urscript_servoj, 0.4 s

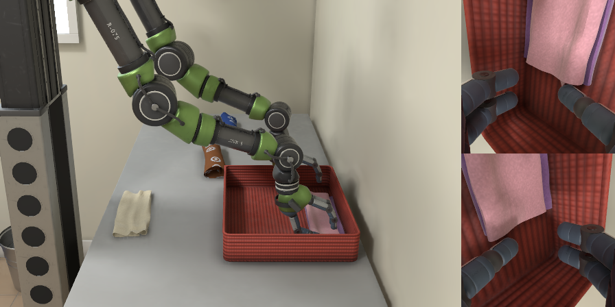R joints -8 18 53 -1 -67 9, 649 -160 858, 70 -1 -72, 72 -1 70, 35, tips 0 -27 146, 12 25 146, -12 25 147. L joints -11 20 51 -1 -66 10, 652 127 857, 70 -2 -72, -72 1 -70, 35, tips 0 27 145, 12 -25 146, -12 -25 147. Torso joints 815. Base. Camera 413 -1471 1587, 0 93 -37, 100 0 0
servoj([-0.1335, 0.3174, 0.9292, -0.0092, -1.1692, 0.1528]) # right
rq_move(185) # right
set_thumb([0.000, -0.027, 0.146]) # right
set_index([0.012, 0.025, 0.146]) # right
set_middle([-0.012, 0.025, 0.147]) # right
servoj([-0.1946, 0.3457, 0.8850, -0.0106, -1.1545, 0.1789]) # left
rq_move(184) # left
set_thumb([0.000, 0.027, 0.145]) # left
set_index([0.012, -0.025, 0.146]) # left
set_middle([-0.012, -0.025, 0.147]) # left
set_torso([0.815])
set_base([0.000, 0.000, 0.0000])

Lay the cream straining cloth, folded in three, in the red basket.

servoj([-0.1199, 0.2707, 1.0472, -0.0067, -1.2501, 0.1382]) # right
rq_move(166) # right
set_thumb([0.000, -0.032, 0.146]) # right
set_index([0.012, 0.030, 0.146]) # right
set_middle([-0.012, 0.030, 0.147]) # right
servoj([-0.1826, 0.2992, 1.0030, -0.0076, -1.2363, 0.1664]) # left
rq_move(165) # left
set_thumb([0.000, 0.032, 0.145]) # left
set_index([0.012, -0.030, 0.146]) # left
set_middle([-0.012, -0.030, 0.147]) # left
set_base([0.000, 0.000, 0.0001])
